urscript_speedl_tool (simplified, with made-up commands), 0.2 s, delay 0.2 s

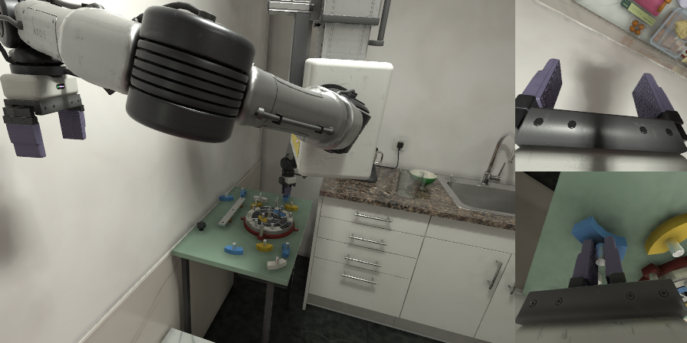R 201 692 1486, -1 100 0, 45 1 -89, 13. L -327 145 466, 0 100 0, -3 0 -100, 94. Base. Camera 1572, 2 36 93, 100 -6 0

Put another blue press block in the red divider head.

right: speedl(in_tool([-0.145, 0.111, -0.141, -0.03, 0.00, 0.85]), a=5)
right: rq_move(254)
left: speedl(in_tool([0.000, 0.000, 0.000, 0.00, 0.00, 0.00]), a=5)
left: rq_move(0)
set_base([0.000, 0.000, 0.00])
